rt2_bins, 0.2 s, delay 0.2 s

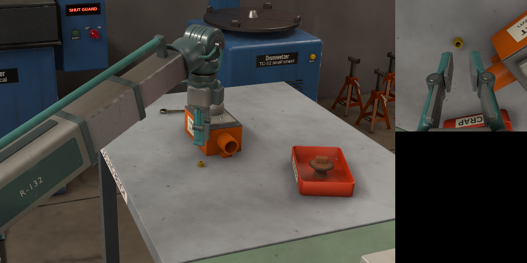R 628 359 75, 0 0 -100, 63 78 0, 20. Base. Camera 197 -816 635, 31 86 -40, 94 -33 2

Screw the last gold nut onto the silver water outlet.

0 128 128 128 128 128 208 201 128 128 128
